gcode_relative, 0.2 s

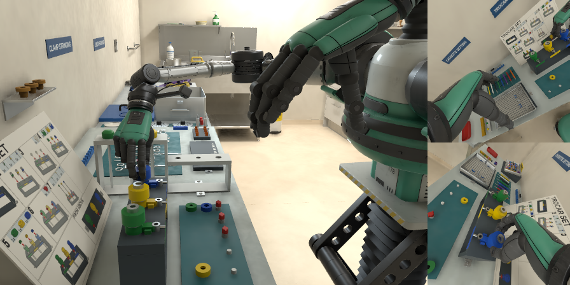R 552 -115 157, 0 0 -100, 21 98 0, 34, tips 15 23 124, 24 71 125, 6 73 125, -10 40 65, -21 39 59. L 324 275 378, 0 0 -100, -100 0 0, 96, tips 15 12 123, 21 -106 124, 4 -106 125, -13 -107 122, -28 -104 102. Base. Camera 476 653 483, -11 -94 -32, -99 11 2

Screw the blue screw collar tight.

T1 G91 G1 X0.0 Y-0.1 Z-0.3 A-0.2 B0.2 C-18.5 S18.5
T1 M100 (thumb) 0.4 4.6 -1.1
T1 M100 (index) -0.5 -3.1 -1.1
T1 M100 (middle) 0.0 -3.3 -1.5
T1 M100 (ring) 0.0 -0.1 -1.5
T1 M100 (little) 0.3 -0.5 -1.9
